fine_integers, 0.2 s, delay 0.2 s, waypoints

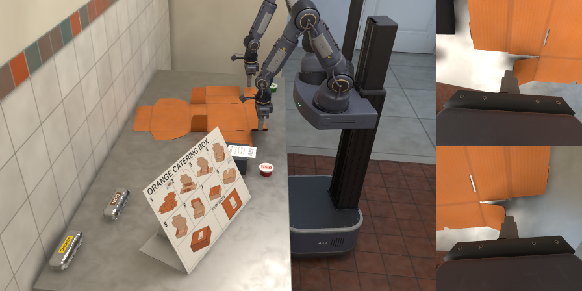R 379 -223 72, 0 0 -100, -1 -100 0, 0. L 382 209 71, 0 1 -100, -2 -100 -1, 0. Base. Camera 690 1823 1046, -6 -83 -55, -100 6 2
37873,-22335,7202,31384,-227,3,0,38226,20934,7076,-31349,240,-21,0,0,0,0

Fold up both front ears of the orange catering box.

37915,-24515,2399,31409,-4,-12,0,38246,23084,2335,-31402,256,-42,0,-9,6,-3
